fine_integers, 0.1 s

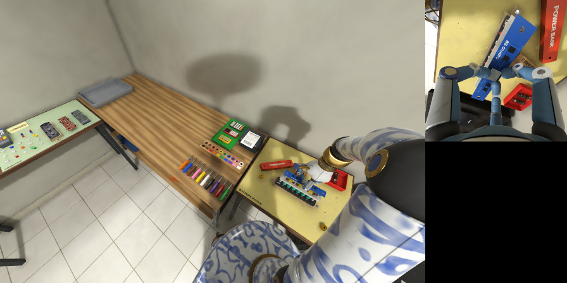R 456 20 900, -2 1 -100, 100 -4 -2, 20, tips 0 -19 132, 16 10 132, -14 9 132. Base. Camera 2 196 1505, 51 38 -77, 59 -81 0
45635,1961,89973,-22431,-21652,64,2004,0,-1888,13220,1564,983,13192,-1435,856,13173,0,0,0

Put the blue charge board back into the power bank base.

45640,1969,89751,-22430,-21653,57,535,0,-74,11898,-641,-500,11166,753,-438,11254,-10,-3,2
